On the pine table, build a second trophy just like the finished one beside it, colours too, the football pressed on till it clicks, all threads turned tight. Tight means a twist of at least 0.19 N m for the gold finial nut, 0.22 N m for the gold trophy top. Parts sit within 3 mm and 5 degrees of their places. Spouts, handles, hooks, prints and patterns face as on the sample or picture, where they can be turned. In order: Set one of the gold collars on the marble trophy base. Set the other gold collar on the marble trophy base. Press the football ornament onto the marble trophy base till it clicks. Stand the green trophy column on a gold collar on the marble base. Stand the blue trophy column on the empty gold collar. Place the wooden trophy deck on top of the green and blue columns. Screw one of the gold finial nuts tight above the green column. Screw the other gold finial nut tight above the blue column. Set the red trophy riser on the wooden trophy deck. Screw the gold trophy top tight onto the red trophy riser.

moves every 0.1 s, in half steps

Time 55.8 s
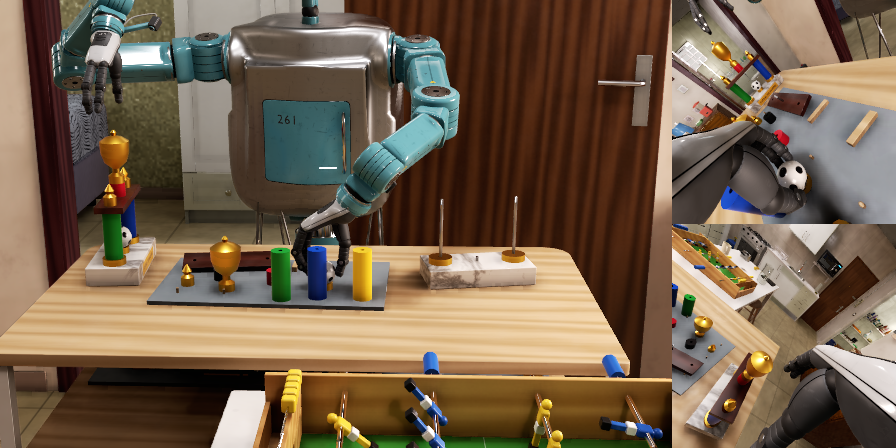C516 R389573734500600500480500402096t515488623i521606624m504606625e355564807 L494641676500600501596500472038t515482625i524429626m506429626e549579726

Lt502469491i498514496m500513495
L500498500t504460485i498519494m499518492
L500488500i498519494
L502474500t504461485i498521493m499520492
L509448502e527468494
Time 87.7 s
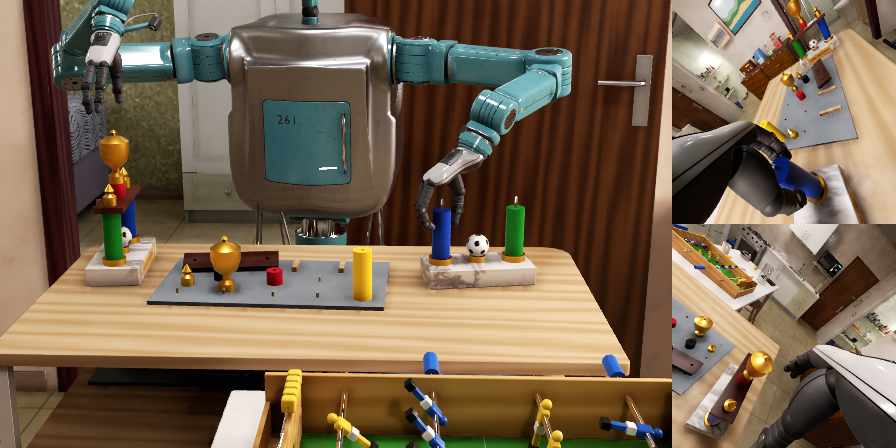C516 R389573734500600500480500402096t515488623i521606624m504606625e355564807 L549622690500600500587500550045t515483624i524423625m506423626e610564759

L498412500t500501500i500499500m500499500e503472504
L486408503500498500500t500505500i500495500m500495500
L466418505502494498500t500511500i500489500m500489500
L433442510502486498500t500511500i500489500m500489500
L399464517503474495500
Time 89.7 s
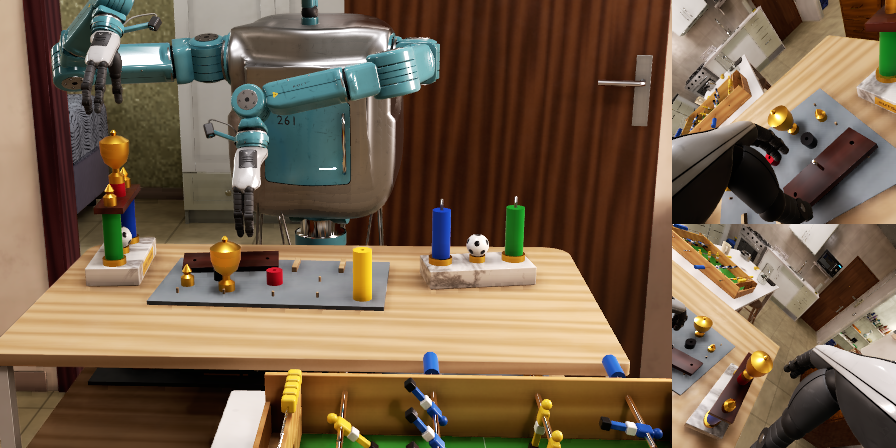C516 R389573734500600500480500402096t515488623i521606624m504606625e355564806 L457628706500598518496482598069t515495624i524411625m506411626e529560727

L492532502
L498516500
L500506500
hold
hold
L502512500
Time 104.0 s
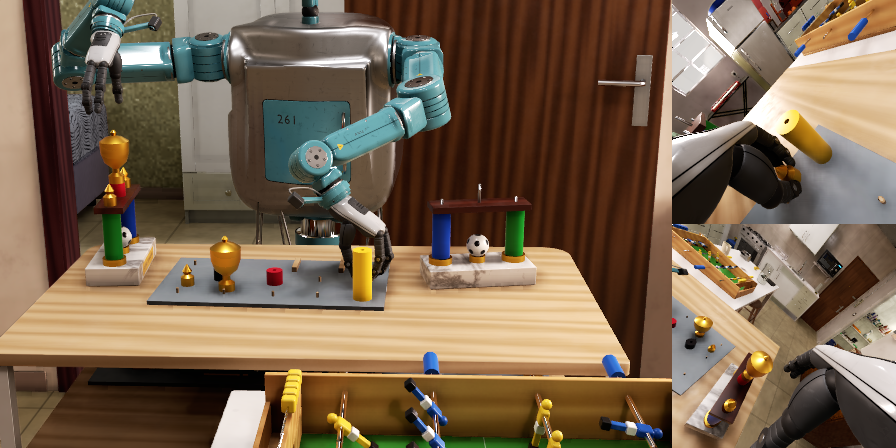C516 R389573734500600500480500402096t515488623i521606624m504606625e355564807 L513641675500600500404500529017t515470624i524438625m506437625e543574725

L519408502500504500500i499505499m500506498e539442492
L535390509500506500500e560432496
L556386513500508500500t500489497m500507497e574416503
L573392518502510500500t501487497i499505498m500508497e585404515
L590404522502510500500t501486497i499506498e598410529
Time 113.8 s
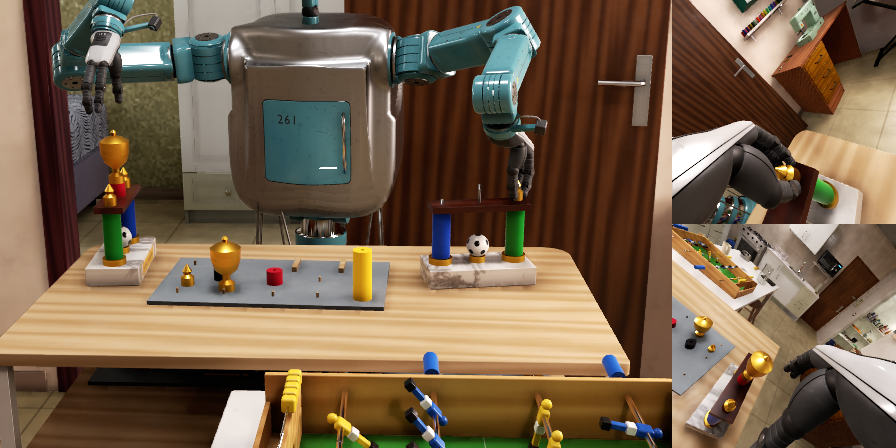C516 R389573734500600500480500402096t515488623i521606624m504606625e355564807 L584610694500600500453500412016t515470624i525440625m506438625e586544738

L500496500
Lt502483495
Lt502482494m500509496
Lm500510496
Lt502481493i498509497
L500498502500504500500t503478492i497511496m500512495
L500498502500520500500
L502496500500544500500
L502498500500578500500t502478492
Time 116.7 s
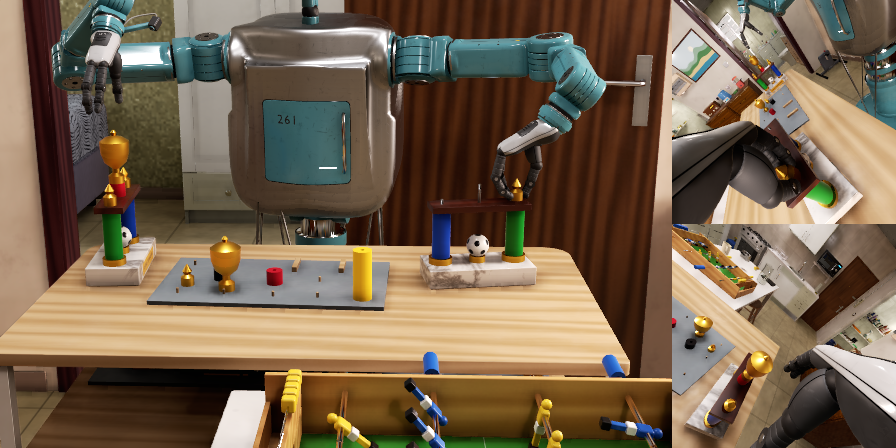C516 R389573734500600500480500402096t515488623i521606624m504606625e355564807 L584611694500600500600500495015t515469624i524440625m506438625e612557762

L500498500500624500500
L500498500502624498500e410492402
L500498500502614498500t500487496i499507498m500507497
L500498500502588498500t500498500i500501500m500501500
L500498500502550498500t500501500i500499500m500499500
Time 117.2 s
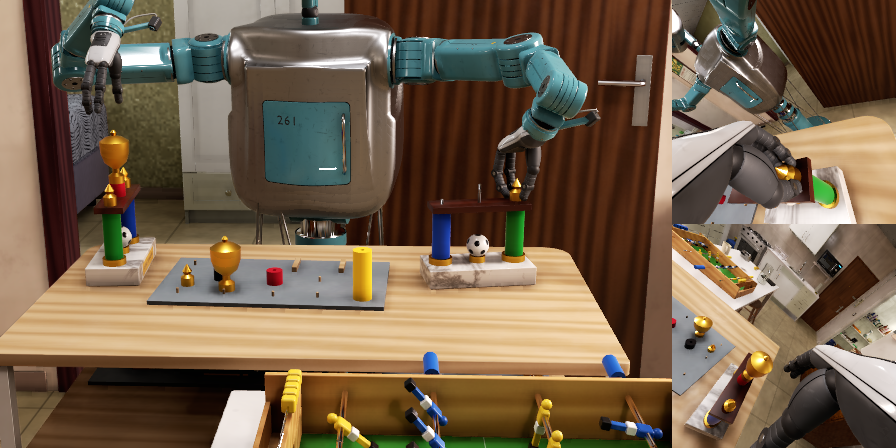C516 R389573734500600500480500402096t515488623i521606624m504606625e355564806 L584610694499600500555501417017t516470624i525439626m506438626e593556740

L500498500502500498500t499501500i500498500m500498500
L500500502502454498500t499501500i499498500m500498500e524496519
L502500502500414498500t500502500i499498500m500497500
L502500502500388498500t500502500i499498500
L500500502500378500500t500502499e587500594
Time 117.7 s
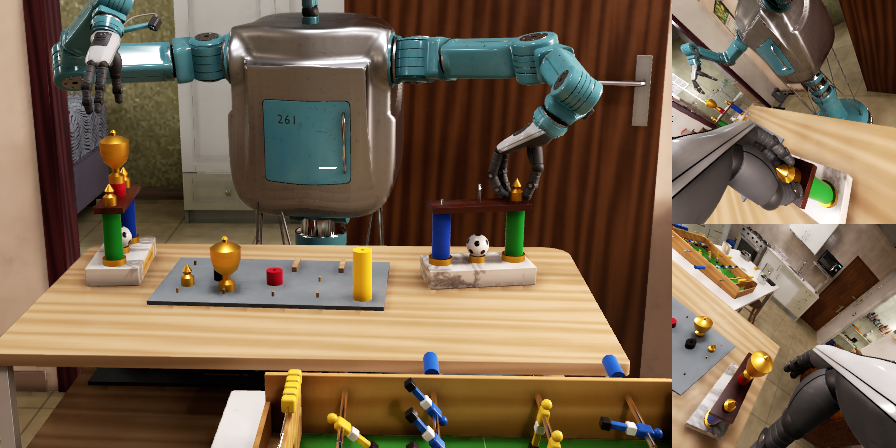C516 R389573734500600500480500402096t515488623i521606624m504606625e355564807 L584610694501600500593499464024t515473624i524435626m506434626e602556748

L500500500500376500500t500500499i500497500m500499500
L500500500500376500500t500499500
L500500500500380500500t500500501m501499500
L498498500498388500500
L498498500498396500500
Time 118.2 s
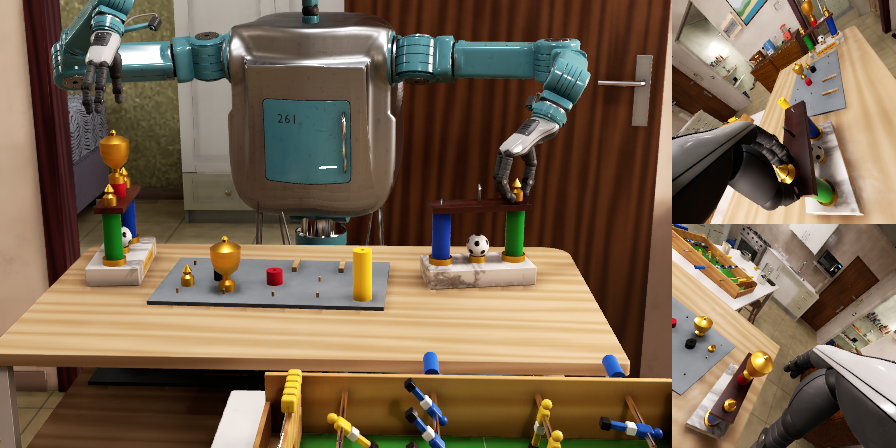C516 R389573734500600500480500402096t515488623i521606624m504606625e355564807 L584610694501600501577498564026t515473625i524433626m506433626e618560774

L500498500498402500500
L500500500498404500500i500501500
L500500498498404500500
L500500498498404500500
L500500498498402500500
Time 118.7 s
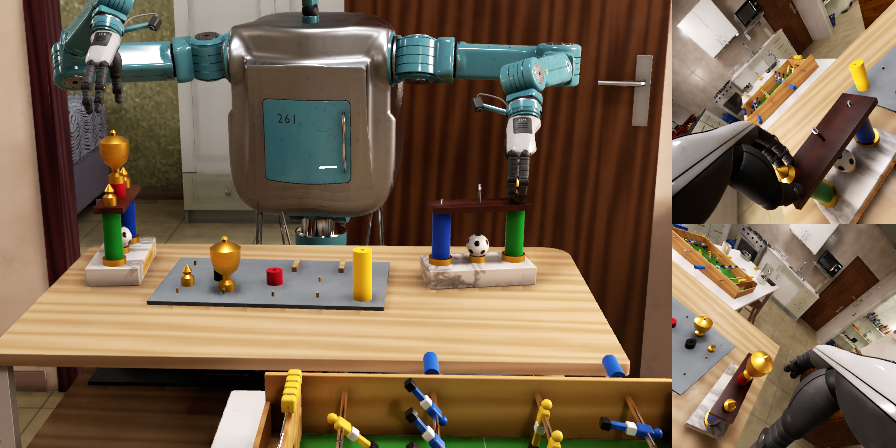C516 R389573734500600500480500402096t515488623i521606624m504606625e355564807 L584610694501600501501499600025t515474625i524433626m507433626e621563782

L502500498500394500500
L502500498500388500500
Re500500498 L502500498500382500500e461462412
L502500498500378498500
L504496499500374498500
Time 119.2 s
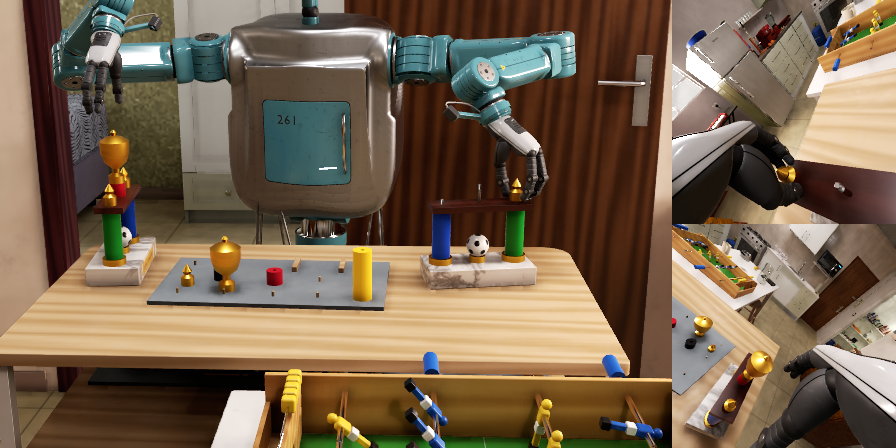C516 R389573734500600500480500402096t515488623i521606624m504606625e355564807 L584610694500600500414499551026t515474625i524434626m507433626e613556764

L502500502500374498500e432470408
L502500502502376498500
L500500500502376500500e430484427
L498502500502376500500e433480440
L500498500500376498500t500498500i500502500m500501500e441488453
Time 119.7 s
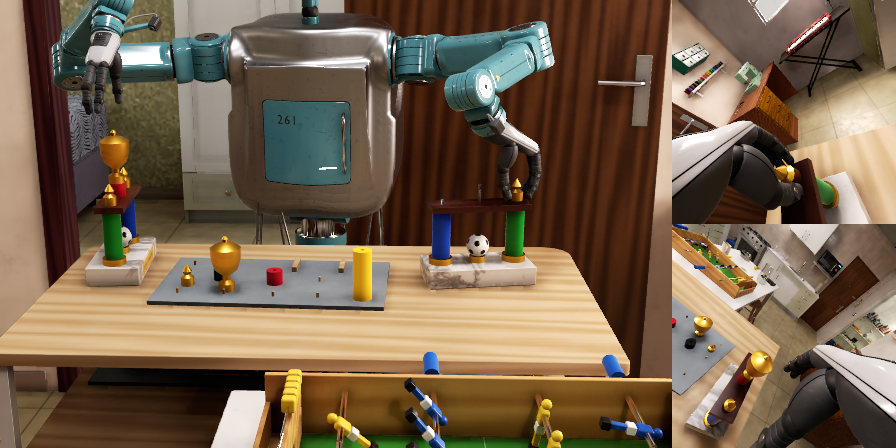C516 R389573734500600500480500402096t515488623i521606624m504606625e355564807 L584610694500600501417500444026t515474625i524434626m507433626e596550744

L500496500500402498500t500494500i500507500m500506500
L500500502500442500500t500494500e478502482
L500502500500468500500t500499500i500507500m500506500
L498504500500478500500t501496499i500503499m500501499e478470490
Re500498500 L500502500500482500500t502486496i499506497m499505497e470452492
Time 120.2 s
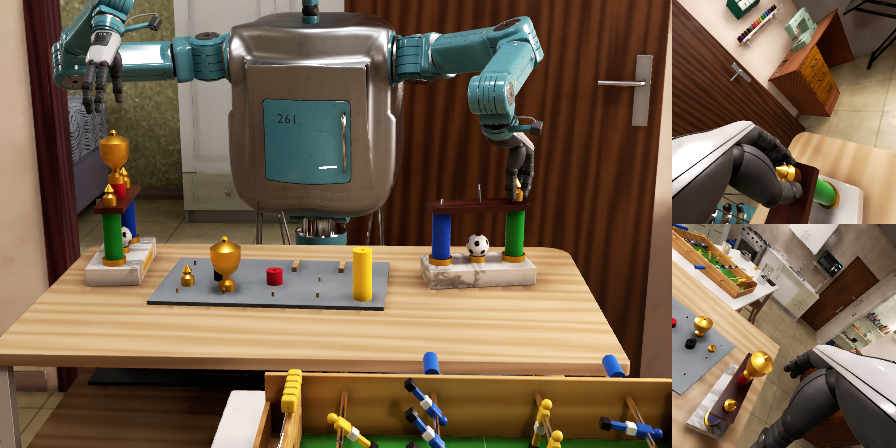C516 R389573734500600500480500402096t515488623i521606624m504606625e355563807 L584611694500600501450501414019t514472625i524439626m507438626e589548738

L502496500498488500500t503476492i498510496m499508496
Lt504473490i497513495m499512495
hold
Lt504476492
Lt504474490
L500496500500516500500t503476492m500510496
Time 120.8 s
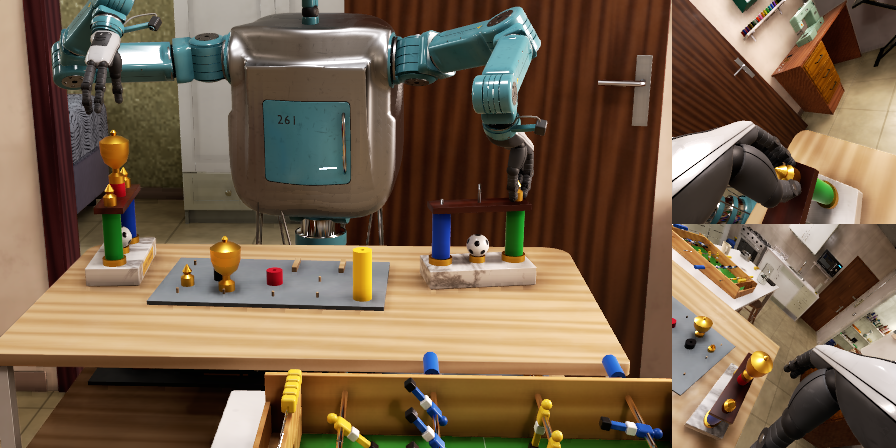C516 R389573734500600500480500402096t515488623i521606624m504606625e355563807 L584611694500600500453500412016t514470624i524440625m506438625e586544738

L500496500500540500500t503481494i499509497m500507497
L500498500500572500500e516476519
L502498500500602500500e537480533
Re502504498 L502498500500618500500t503480494i498510497m500508497e561504547
L502498500500622500500t503477492i498511496m500509496e575520558
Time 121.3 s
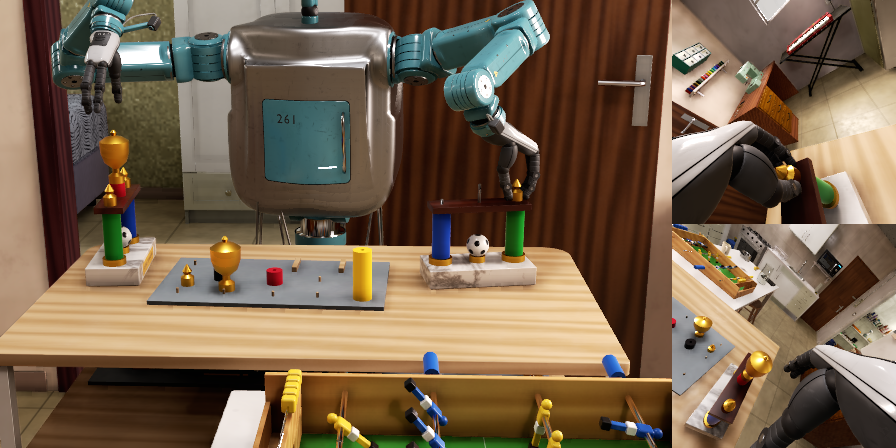C516 R388573734500600500480500402096t515488623i521606624m504606625e355563807 L584611694500600501407500464016t515470625i524440626m506438625e594541744

L500498500500624500500t503475491i497512496m500510496e579536565
L500498498500624500500t503473490m500510495e586554580
L500498500498622502500i497512495
L502498500498622502500i498513495
L502498500500620500500
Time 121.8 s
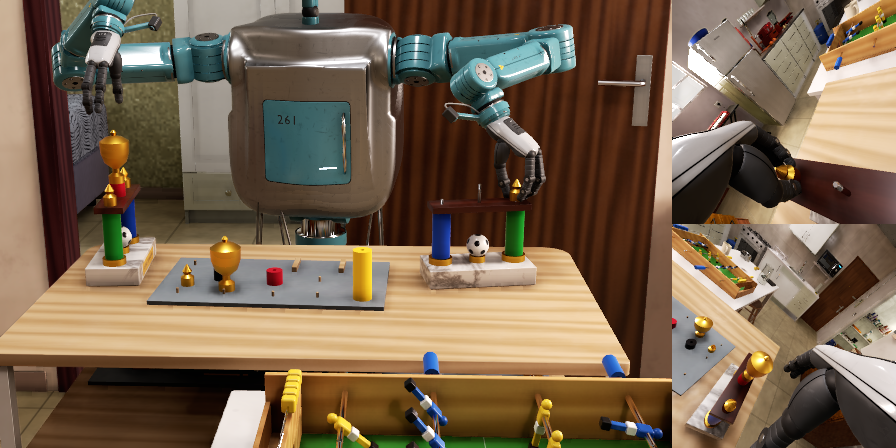C516 R389573734500600500480500402096t515488623i521606624m504606625e355564807 L584611694500600501426499568016t515470625i524440625m507439625e614554766

L500498500500618500500
L500498500500612502500
L500498500498606502500
L500498500498600502500
L500498500500596500500
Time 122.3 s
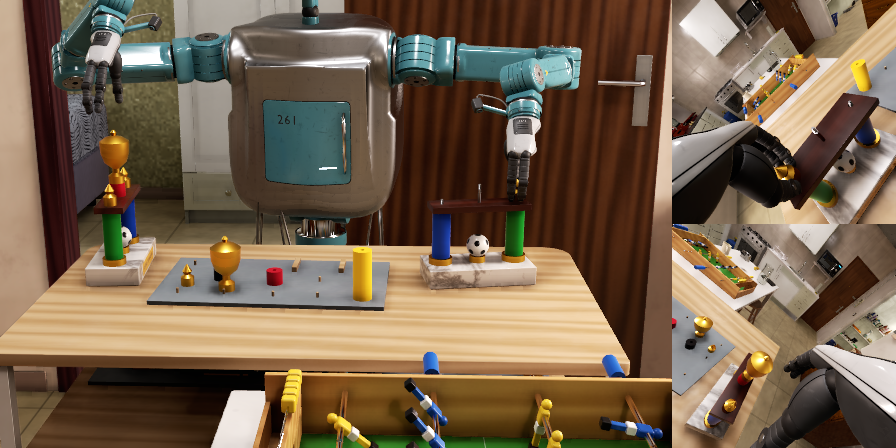C516 R389573734500600500480500402096t515488623i521606624m504606625e355564807 L584611694500600501517499599016t515470624i524440625m507438625e621565782

L500498500500596500500
L500498500500598500500
L500498500500598500500
L500498500500600500500
L500498500500610500500
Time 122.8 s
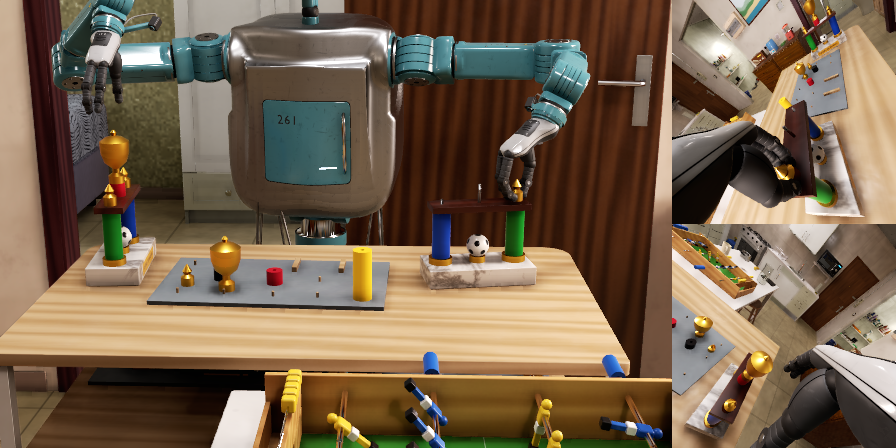C516 R389573734500600500480500402096t515488623i521606624m504606625e355564807 L584611694500600501586499551016t515470624i525440625m507438625e618560773

L500498500500620500500
L500498500500626500500
L500498500502626500500
L500498500502624500500e410494400
L500498502502618500500t501482494i498510497m499508497
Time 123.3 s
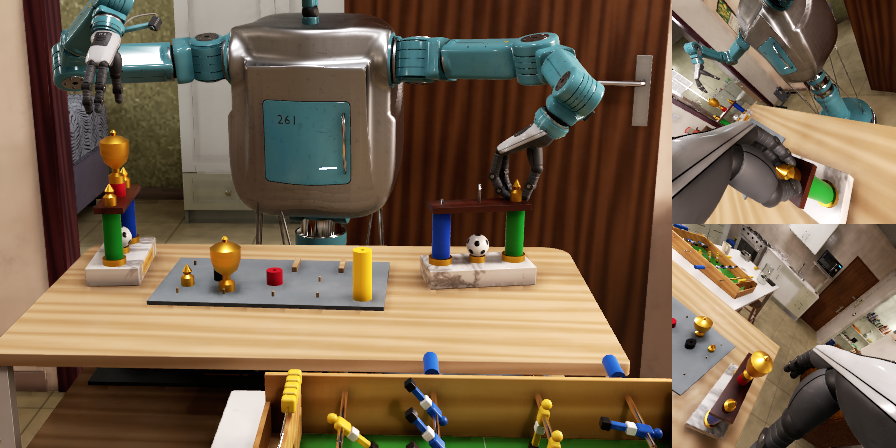C516 R389573734500600500480500402096t515488623i521606624m504606625e355564807 L584611694499600500585500447016t515469624i525439626m507438625e600556747

L500498502502594498500t500495499i499503499m500502499
L500496502502560498500t500501500i500499500m500499500
L500498502502510498500t500501500i500499500m500499500e491492494
L500498502502464498500t500501500i500499500m500498500
L500500502502420498500t500501500i500498500m500497500
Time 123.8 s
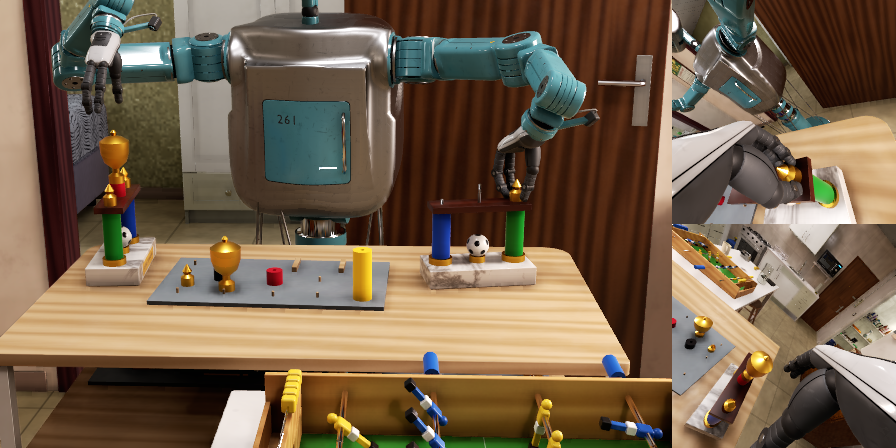C516 R389573734500600500480500402096t515488623i521606624m504606625e355564807 L584610694500600500562500422021t515472625i525437626m507436625e593555741

L502500502500392498500t500503500i500496500m500496500
L502500502500378500500m500498500e588502590
L500498502500376500500t500501500
L498500500500376500500i499499500
L498500500500378500500
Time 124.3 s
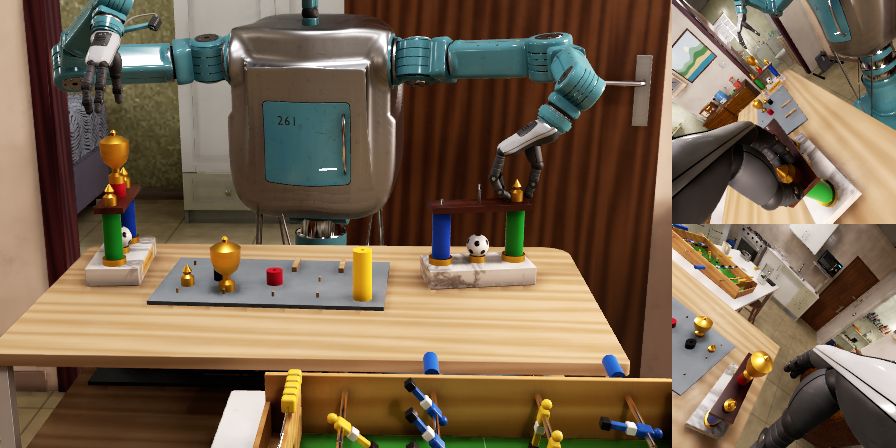C516 R389573734500600500480500402096t515488623i521606624m504606625e355565806 L584611694501600501599498515026t515474625i525433626m507433625e613557764

L500500500498386502500
L500498500498396500500
L498498500498402500500t500499500
L498498498498404500500
L500500500498404500500
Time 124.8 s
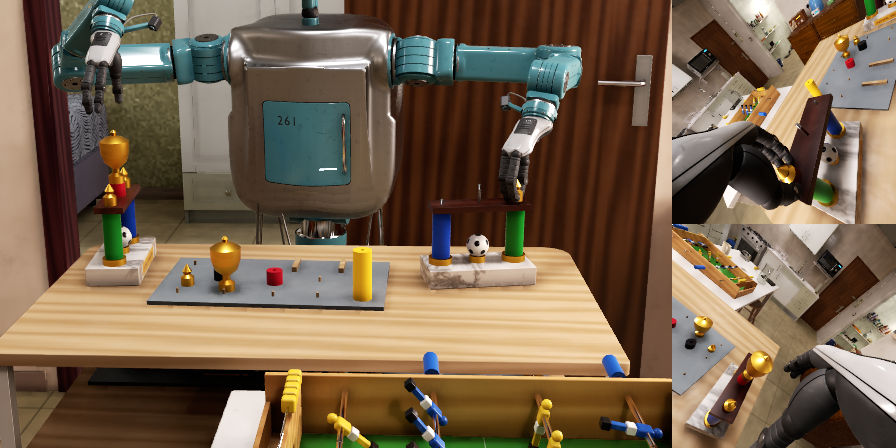C516 R389573734500600500480500402096t515488623i521606624m504606625e355564806 L584610694501600501546499589026t515473625i524433626m507433625e620564781

L500500500498404500500
L500500498498402500500
L502500498500396500500
L502500498500388500500e480468433
L502500498500382500500e465456411
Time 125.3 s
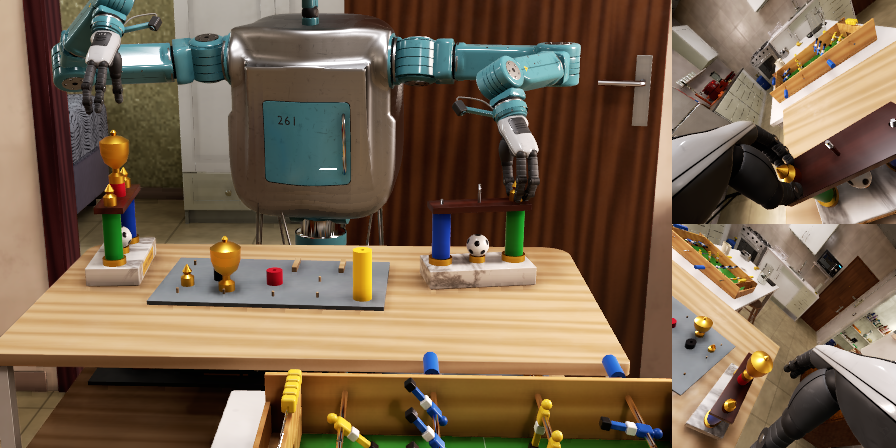C516 R389573734500600500480500402096t515488623i521606624m504606625e355564806 L584611694500600501457499590025t515473625i524433626m507433625e618561774

L502498498500378498500
L502500498500376498500e440460398
L502502500500376498500
L502498500500376498500
L500500502502376500500e432482428
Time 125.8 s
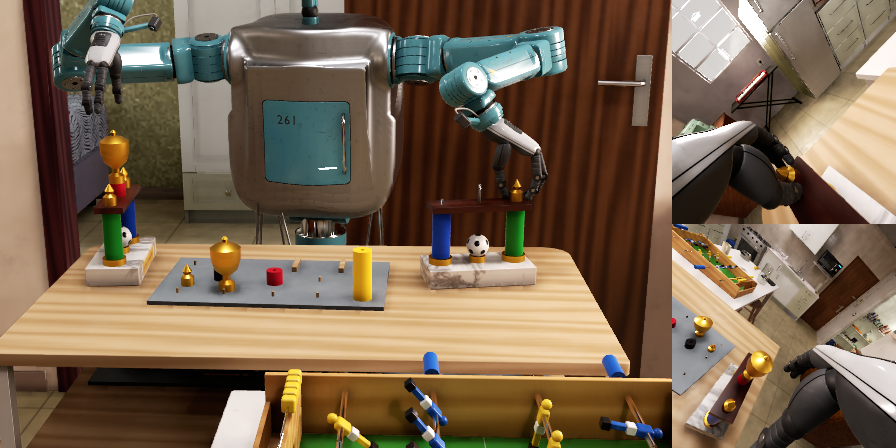C516 R389573734500600500480500402096t515488623i521606624m504606625e355564807 L584610694500600500400500502026t515474625i524433626m507433625e604553751

L500502502502376500500e432478438
L500498500500376500500e438482449
L500498500500394498500t500498500i500507500m499505500
L500498500500432498500
L500500500500464500500i500507500m500505500e485500489
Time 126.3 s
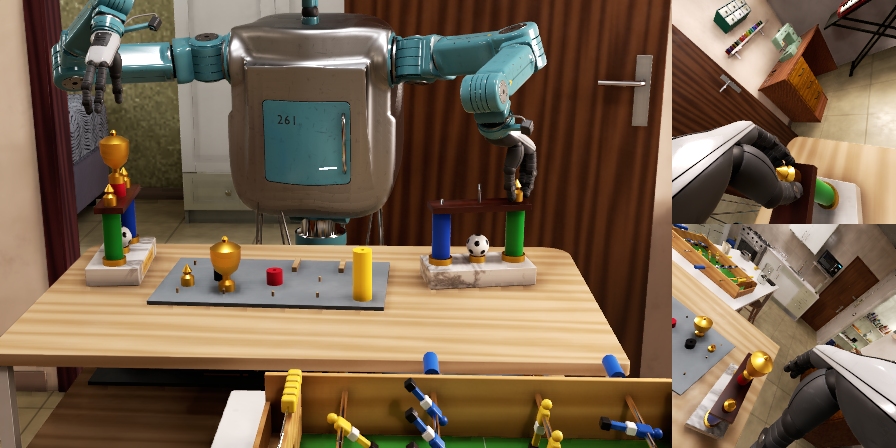C516 R389573734500600500480500402096t515488623i521606624m504606625e355564807 L584610694500600500440501420021t515472625i524438626m506436626e591551739

L498502500500478502500i500508499m500501499e482476491
Re500502500 L498502500500480500500t500495499i499504499m500503499e470452492
L500500500500486500500t501485496i498507497m500506497
Lt502477492i497510495m499510496e489484498
L500500500500500500500t503475491i497514495m499512495
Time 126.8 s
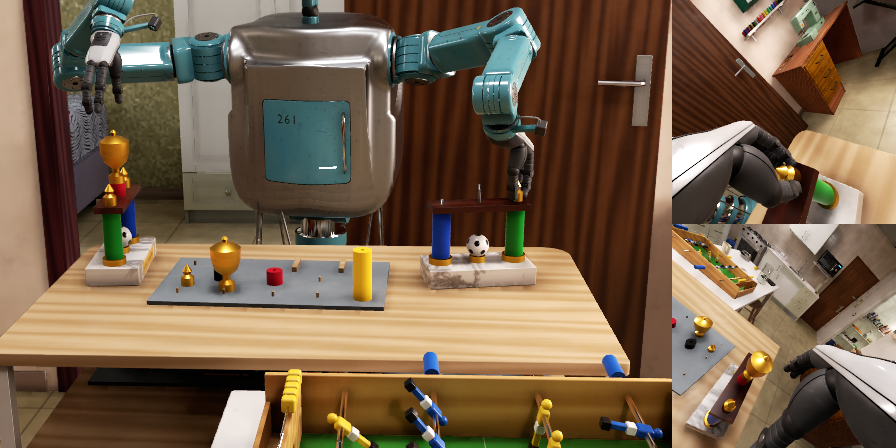C516 R389573734500600500480500402096t515488623i521606624m504606625e355564807 L584611694500600501453500412016t515470624i524440626m506438625e586544738

L500498500
hold
L500498500500512500500
L500498500500532500500
L500498500500562500500
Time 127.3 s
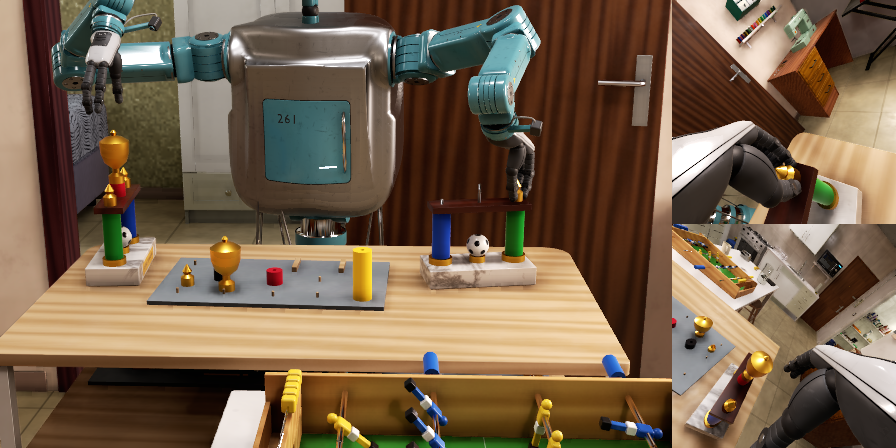C516 R389573734500600500480500402096t515488623i521606624m504606625e355564807 L584611694500600501444501417015t515469624i524440626m506439625e586543738

L500498500500594502500
L500500500500614502500e556496544
L500500500500620502500e573514556
L500500500498622500500e581532565
L500500500498622500500e585550576
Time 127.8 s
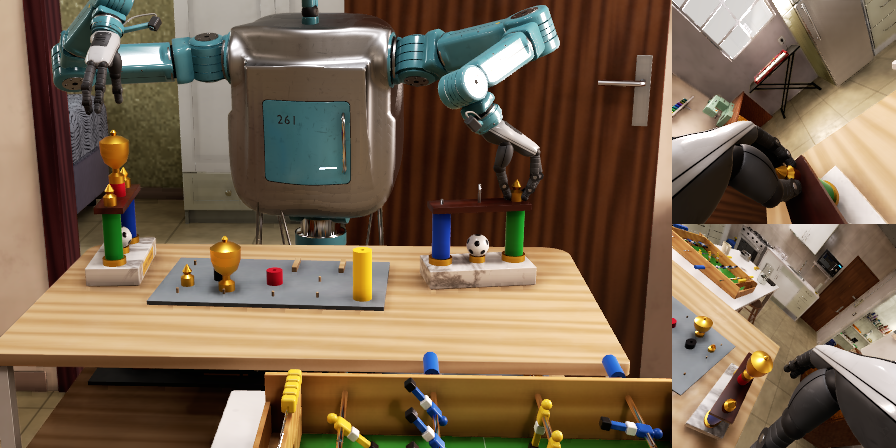C516 R389573734500600500480500402096t515488623i521606624m504606625e355564806 L584611694500600501400500501015t516470624i524441626m505439625e601544750

L500500500500622502500
L500500500500624502500e575564595
L500498500500622500500
L500498500500620500500
L500498500500614500500
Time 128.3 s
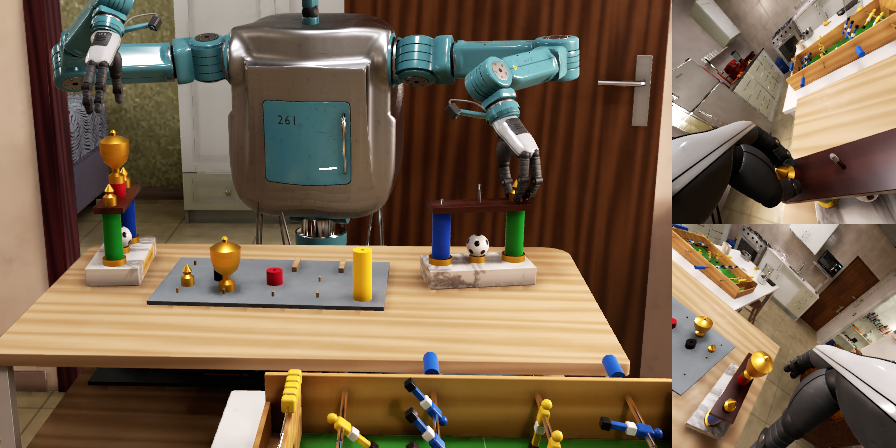C516 R389573734500600500480500402096t515488623i521606624m504606625e355565806 L584611694500600501456499590015t516470624i524440626m505439625e618560774

L500498500500606502500
L500498500500600502500
L500498500500598502500
L502498500500596502500t500476491i498514494m500509496
L502500500500596500500
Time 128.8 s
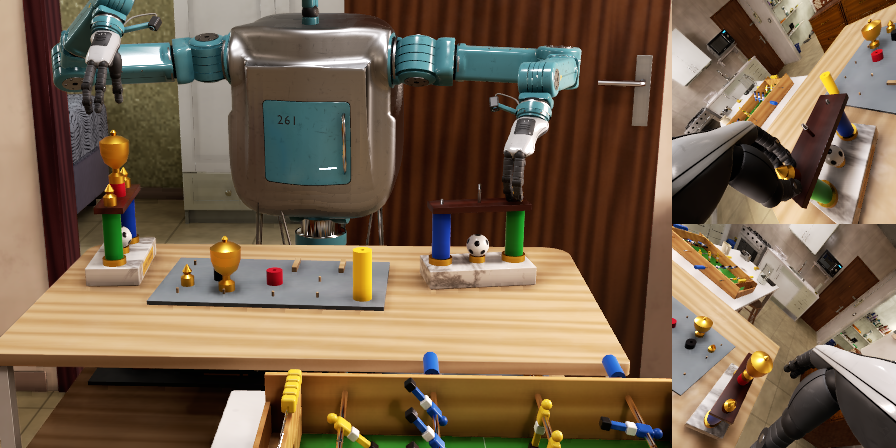C516 R389573734500600500480500402096t515488623i521606624m504606625e355565806 L584611694500600501544499590015t516469624i524441626m505439625e620564782

L502500500500598500500
L502498500500600500500
L502498500500608500500
L502498500500616500500
L500498500502622500500
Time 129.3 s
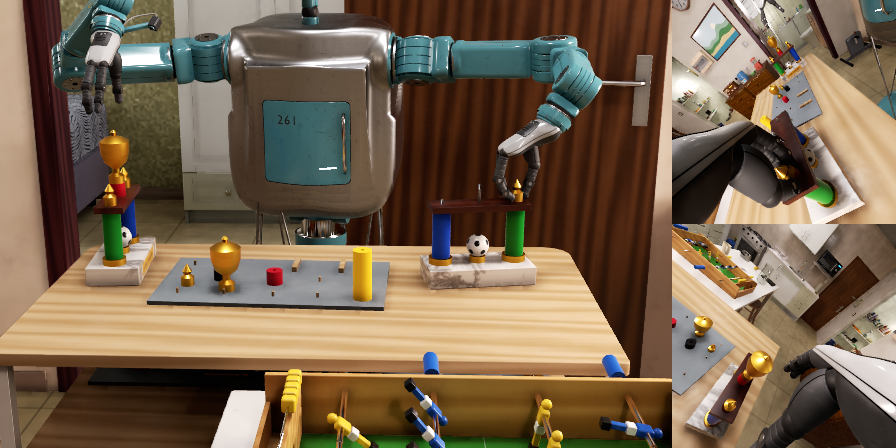C516 R389573734500600500480500402096t515488623i521606624m504606625e355565806 L584611694500600500599500517014t515469624i525441625m505438625e614558765

L500498498502624500500e417478386
L500498498502626500500
L500498500502624498500t501481493i496511496
L500498500502602498500t500492498i498505499m500504499
L498498500502572498500t500501500i501500500m500499500
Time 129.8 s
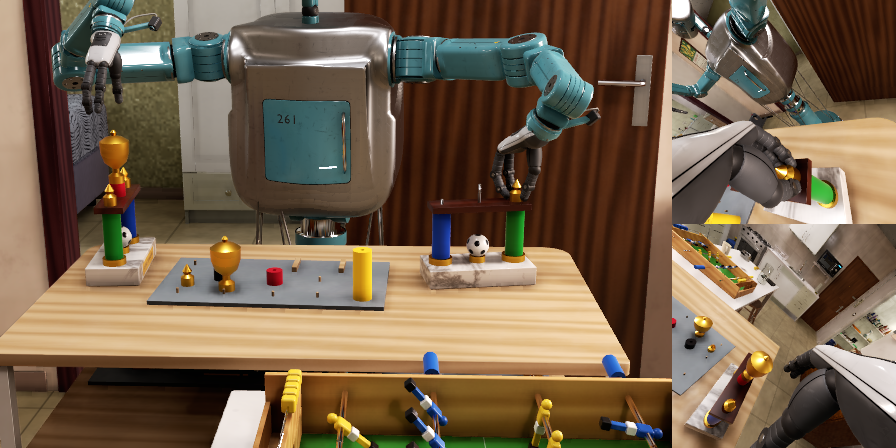C516 R389573734500600500480500402096t515488623i521606624m504606625e355564807 L584611694499600500563500423015t515469624i524440626m505438625e594556741

L498498500502524498500t500501500i501499500
L500498500502478498500t500501500m500498500e507494507
L500500500502432498500t500501500i500498500m500497500
L500500500500398498500t500503500i500497500m500496500
L500500500500380500500t500503499i500497499m500498500e585502585
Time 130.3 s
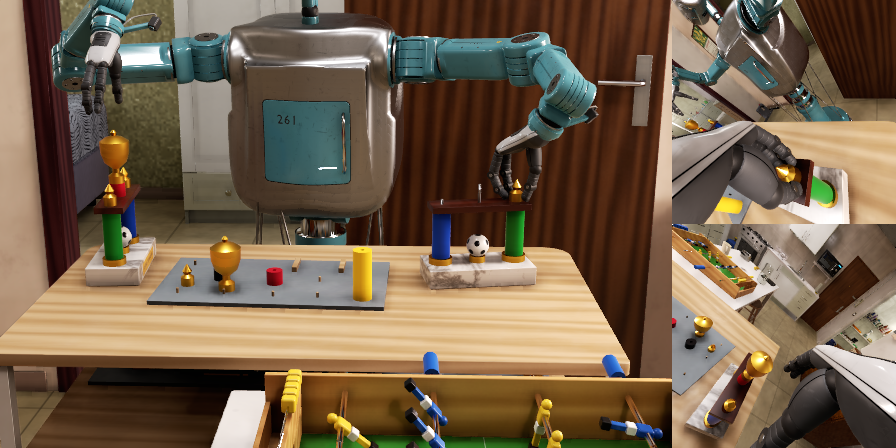C516 R389573734500600500480500402096t515488623i521606624m504606625e355564806 L584611694501600500583499445022t515472624i526437626m505434625e600556746

L500498502500376500500
L498500502500376500500t500500499i499497500
L498500500498378500500t500499500
L500498500498384502500t500499501i499498500m501500500
L500498500498394502500i499499500
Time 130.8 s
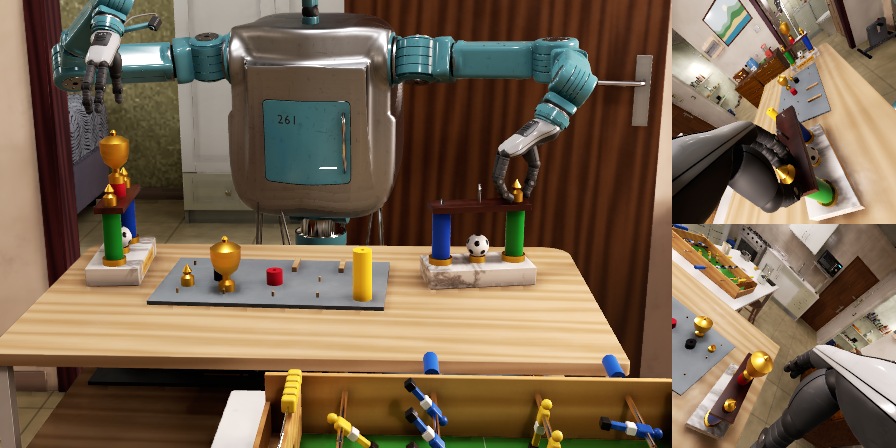C516 R389573734500600500480500402096t515488623i521606624m504606625e355564806 L584611694501600501587499549025t515473624i525433626m506433625e617560772

L500500498498400500500i499500500
L498500498500404500500
L498500500500404500500
L500500500498404500500
L502500498498402500500
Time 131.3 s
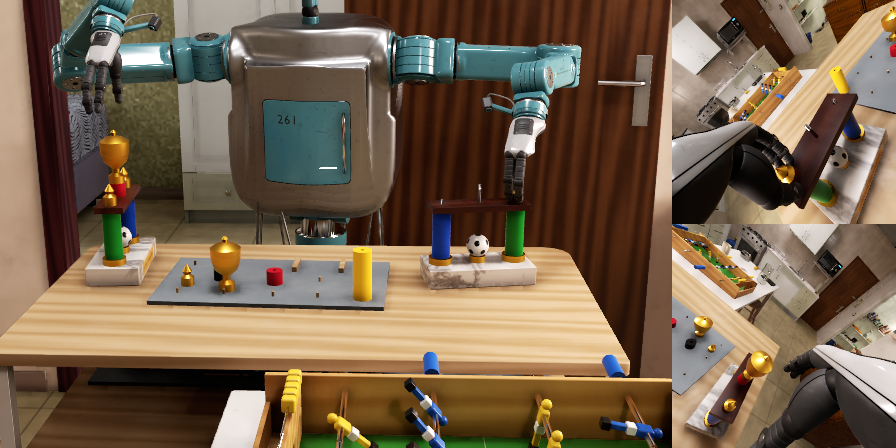C516 R389573734500600500480500402096t515488623i521606624m504606625e355564806 L584611694500600501518499598025t515473624i524433626m506433625e621563782

L502500498500398500500
L502498498500390500500
Re500498500 L502498498500384500500e469464419
L502500498500380498500
L504498497499376496500e442454398
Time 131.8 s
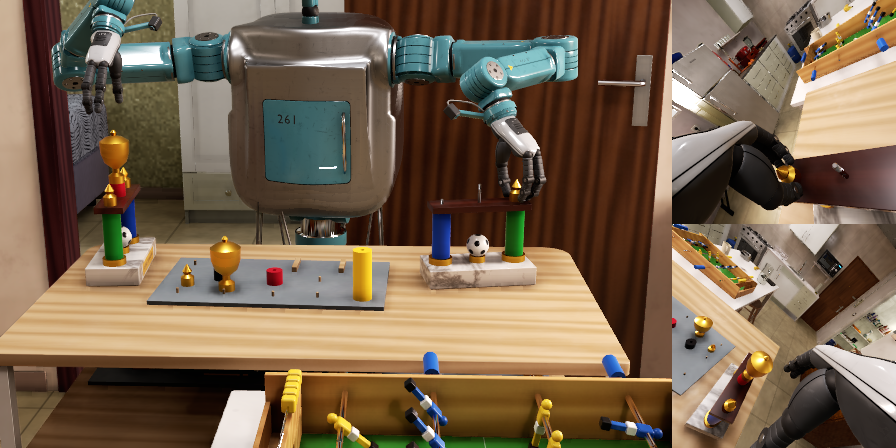C516 R389573734500600500480500402096t515488623i521606624m504606625e355564806 L584611694499600500428499569025t515473624i524433626m506433625e615557766

L502502500500376498500
L502500500502376498500
L500500502502376500500e431482424
L500500502502376500500e434480438
L500500502500376498500e436480446
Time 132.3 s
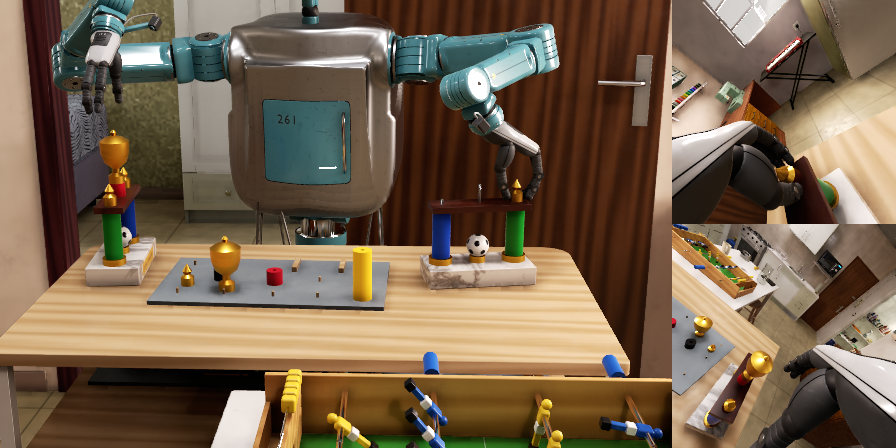C516 R389573734500600500480500402096t515488623i521606624m504606625e355564806 L584611694500600500406500465025t515474625i524433626m506433625e598551745

L500500500500386498500t500496500i500504500m500503500e446492458
L500498500500420500500t500494500i500506500m500505500
L500500500500456500500t500499500i500506500m500505500
L500502500500476500500i500506500m500505500e486492491
Re500498500 L498502500500480500500t501496499i500501499m500501499e474460491
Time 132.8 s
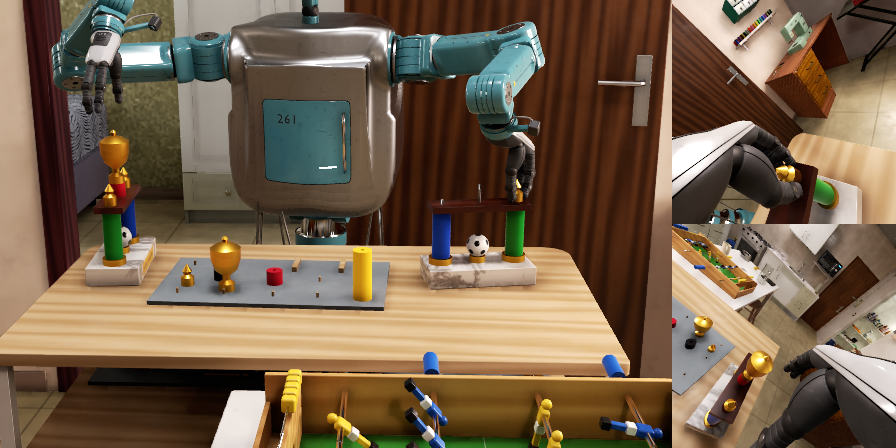C516 R389573734500600500480500402096t515488623i521606624m504606625e355564807 L584611694500600501447501416020t515473625i524439626m506438626e589550739

Re500498500 L500498500500484500500t501485496i499504498m500504498e472452494
Lt502477493i498509497m499508496
L502498500500498500500t502480494i498508497
Lt502482494
hold
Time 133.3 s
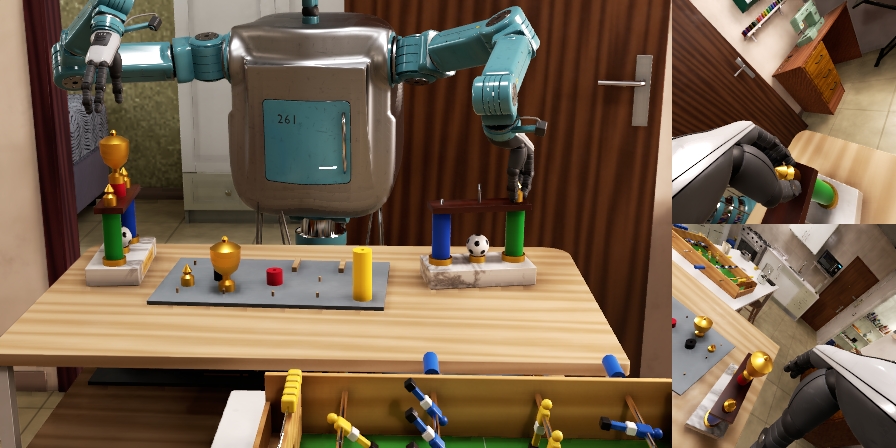C516 R389573734500600500480500402096t515488623i521606624m504606625e355564807 L584611694500600501453500412016t515470624i524439625m506438625e586544738

L500498502500506500500t502480493i499509497m500509496
L500498502500522500500t502483495i499508498
L500498502500546500500t502481494
L502498502500582500500t502479493i498510497m500510496
L502498500500610500500t502476491i498511496m500511495
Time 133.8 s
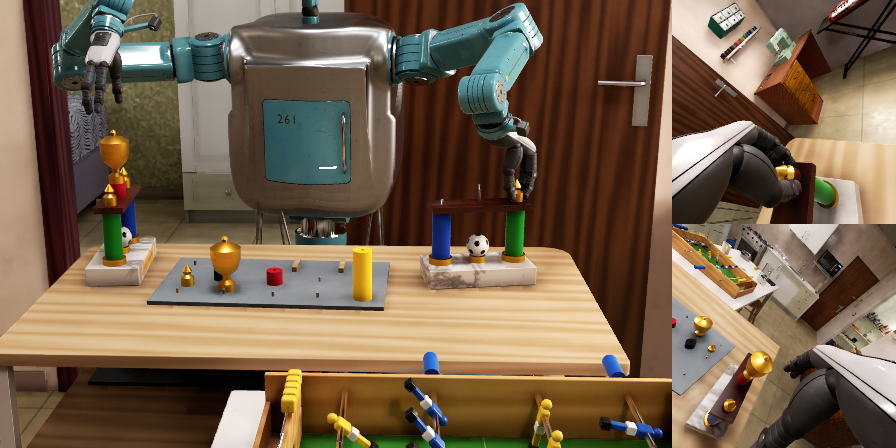C516 R389573734500600500480500402096t515488623i521606624m504606625e355564807 L584611694500600501427500432016t515470624i524440625m506438625e589542740

L502500500500622500500t502475491e565506550
L500500500500624502500e580528561
L500498500500624502500e586548572
L500498500498624502500
L500500500498624500500e581566594
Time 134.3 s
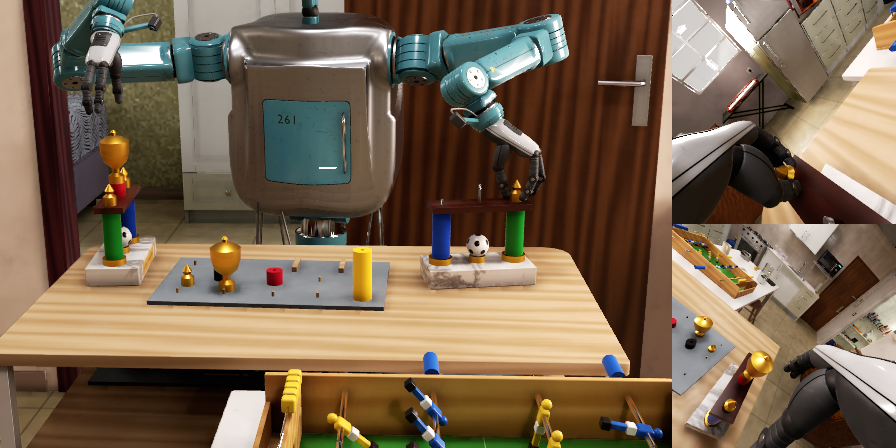C516 R389573734500600500480500402096t515488623i521606624m504606625e355564807 L584611694499600501406499535016t515470624i524440625m506438625e608549757

L500498500498624500500
L502498500500622500500
L502498500500618500500
L500498500498610502500
L502498500498602502500
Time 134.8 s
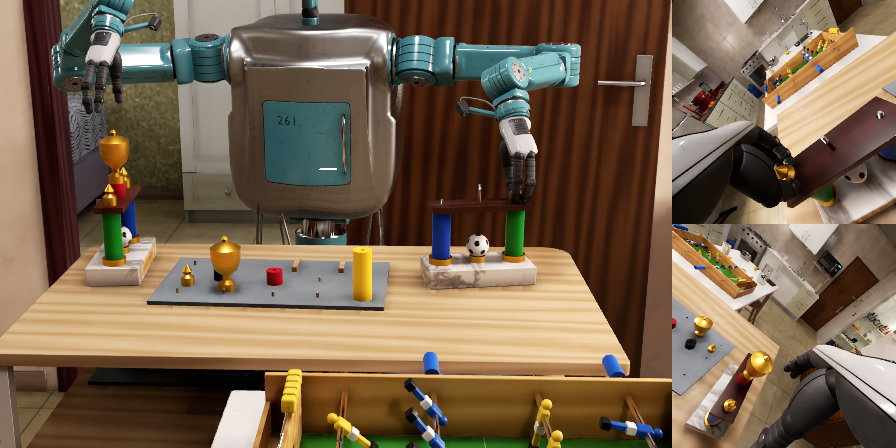C516 R389573734500600500480500402096t515488623i521606624m504606625e355564806 L584611694501600501486499599015t515469624i524440625m506438625e620563779

L502498500498598502500
L502498500498596502500
L500498500500596502500
L500498500500596500500
L502498500500598500500
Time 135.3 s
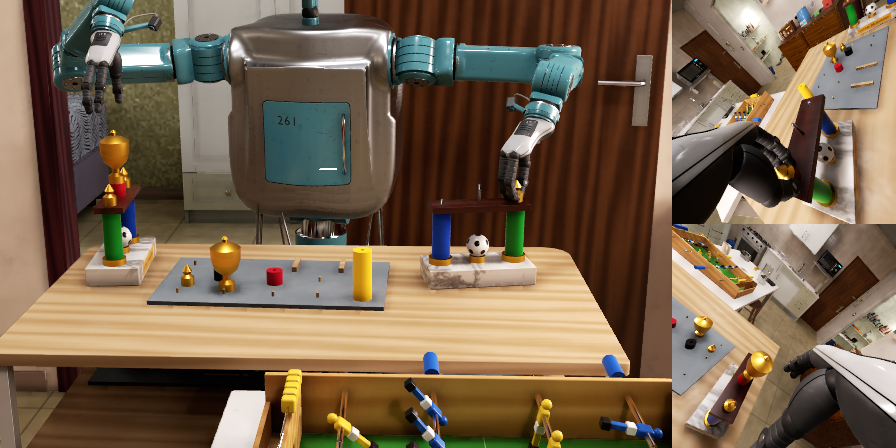C516 R389573734500600500480500402096t515488623i521606624m504606625e355564806 L584611694501600501567499574015t516469624i524440625m506438625e620563779

L502498500500604502500
L502498500500614502500t500476491
L500498498500620500500e440468396
L500498498500624500500
L500498500500624500500
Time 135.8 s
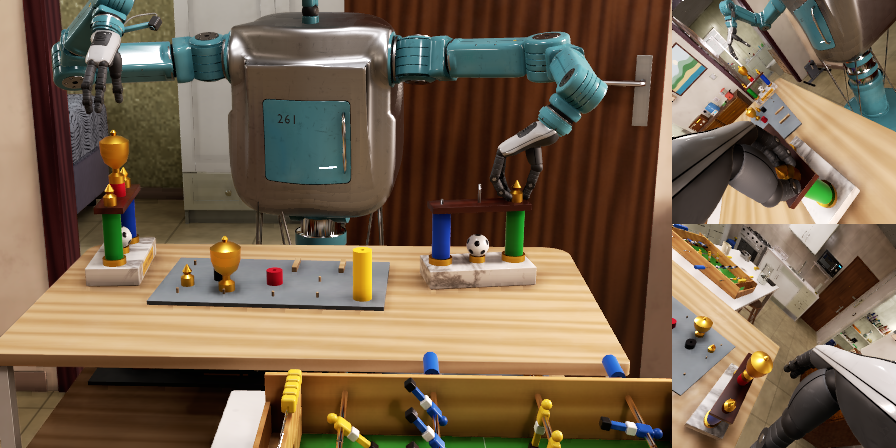C516 R389573734500600500480500402096t515488623i521606624m504606625e355564807 L584611694500600500598500481015t515469624i524439625m507437625e608556755

L500500500500624500500e411494406
L500498500500612498500t501487496i499507498m500507497
L498498500500584498500t500499500i500501500m500501500
L498498500502546498500t500501500i500499500m500499500
L500498500502504498500t500501500i500498500m500498500
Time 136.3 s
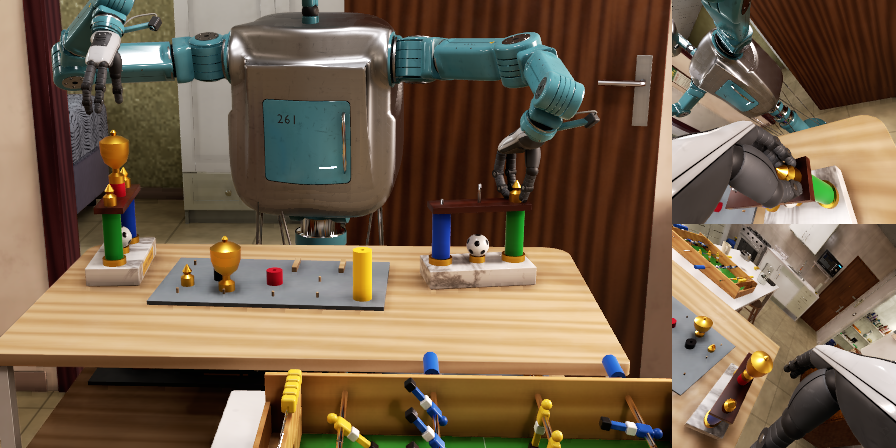C516 R389573734500600500480500402096t515488623i521606624m504606625e355564807 L584611694499600500553501415019t515471625i525439626m507437625e592555739

L500500500500460498500i500497500m500497500
L500500500500420498500t499501499i500497500m500497500e552500542
L502500502500394498500t499502499i500497500
L502500502500384498500e583498585
L500500500500382500500t500501500i499498500
